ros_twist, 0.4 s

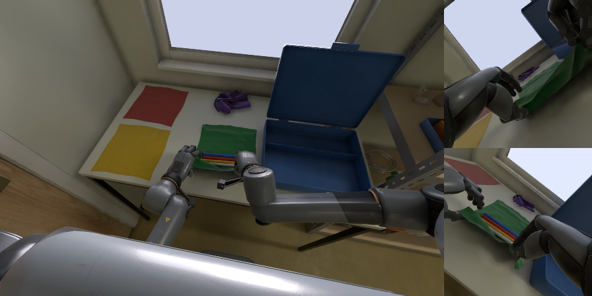R 434 9 876, 10 12 -99, 98 13 12, 0, tips 15 42 123, 24 49 124, 6 50 126, -13 47 121. L 460 173 846, 57 -13 -81, -81 9 -58, 38, tips 17 -20 124, 26 -74 125, 6 -74 124, -15 -74 121. Base. Head 10 56. Camera 120 12 1476, 55 10 -83, 17 -99 0

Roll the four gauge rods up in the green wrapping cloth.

right_twist: {linear: {x: 0.000, y: 0.000, z: 0.000}, angular: {x: 0.00, y: 0.00, z: 0.00}}
right_gripper: {position: 0.000}
right_thumb: {thumb_x: 0.000, thumb_y: 0.000, thumb_z: 0.000}
right_index: {index_x: 0.000, index_y: 0.000, index_z: 0.000}
right_middle: {middle_x: 0.000, middle_y: 0.000, middle_z: 0.000}
right_ring: {ring_x: 0.000, ring_y: 0.000, ring_z: 0.000}
left_twist: {linear: {x: 0.004, y: 0.001, z: 0.001}, angular: {x: 0.00, y: 0.00, z: 0.00}}
left_gripper: {position: 0.038}
left_thumb: {thumb_x: 0.000, thumb_y: 0.000, thumb_z: 0.000}
left_index: {index_x: 0.000, index_y: 0.000, index_z: 0.000}
left_middle: {middle_x: 0.000, middle_y: 0.000, middle_z: 0.000}
left_ring: {ring_x: 0.000, ring_y: 0.000, ring_z: 0.000}
cmd_vel: {linear: {x: 0.000, y: 0.000}, angular: {z: 0.000}}
head: {pan: 0.00, tilt: 0.00}
